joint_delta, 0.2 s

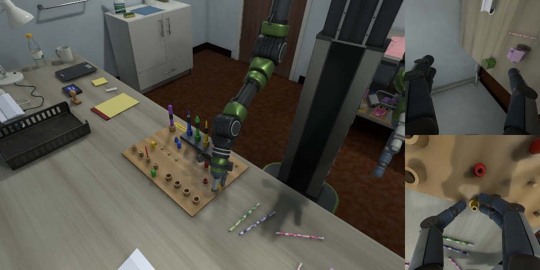R joints -4 8 63 17 -32 154, 544 -173 27, 0 0 -100, -95 -31 0, 22, tips 0 -20 145, 12 19 147, -12 19 147. L joints 0 -3 132 0 -110 0, 546 223 406, 86 0 -51, -51 0 -86, 126, tips 0 75 145, 12 -74 147, -12 -74 147. Torso joints 777. Base. Camera 1047 142 775, -60 -46 -65, -60 80 -1

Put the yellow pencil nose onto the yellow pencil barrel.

R500501497501502499498t500502500i500497500m500498500 B500500500
